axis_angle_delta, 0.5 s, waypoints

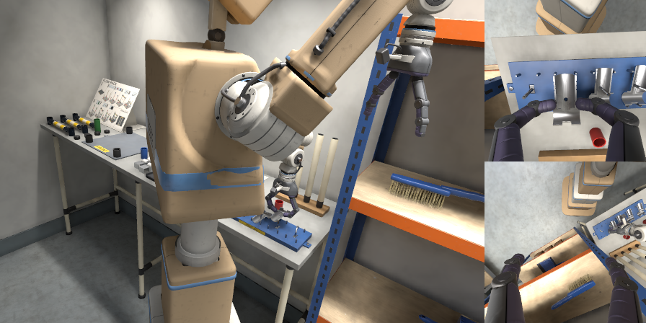R 364 -189 532, 0 0 -100, 0 100 0, 126, tips 0 -74 146, 0 74 147. L 342 150 72, 0 0 -100, -55 83 1, 27, tips 0 23 130, 0 -21 131. Base. Camera -172 -676 670, 35 85 -39, 94 -34 10

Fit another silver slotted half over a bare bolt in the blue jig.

right position: 0.0 0.0 0.0; rotation: 0.15 -0.87 0.48 0.1
left position: 0.0 0.0 -0.9; rotation: -0.99 0.07 -0.07 0.4; gripper: 1.3; thumb: 0.0 -0.5 -0.2; index: 0.0 0.9 -0.4
